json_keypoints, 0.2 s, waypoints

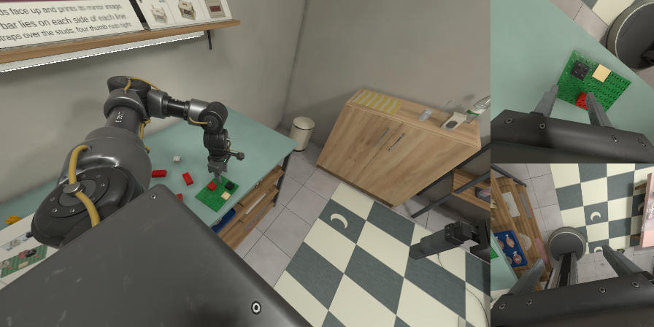R 351 -156 353, 0 0 -100, 0 -100 0, 110. L 394 436 74, 2 2 -100, -94 -34 -3, 52. Base. Head 40 47. Camera 112 74 641, 52 43 -74, 64 -77 1
{"right": {"points": [350.6, -155.6, 472.7, 350.7, -90.6, 352.7, 350.8, -220.6, 352.7]}, "left": {"points": [391.4, 433.6, 193.5, 360.4, 423.4, 72.5, 428.4, 448.3, 74.6]}, "base": [0.0, 0.0, 0.000], "head": [0.698, 0.819]}

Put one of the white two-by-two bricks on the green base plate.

{"right": {"points": [350.1, -154.8, 472.9, 350.3, -89.9, 352.8, 350.3, -219.9, 353.0]}, "left": {"points": [375.6, 494.5, 200.1, 355.8, 474.3, 78.0, 406.5, 525.8, 82.7]}}
